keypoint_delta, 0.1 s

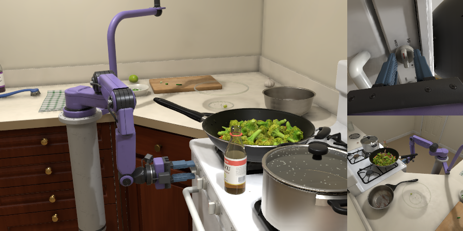R 41 604 1213, 98 0 18, 0 -100 -2, 34. Camera 1463, -1 32 95, 100 3 0

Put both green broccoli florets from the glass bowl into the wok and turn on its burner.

R497500499499500500499500501
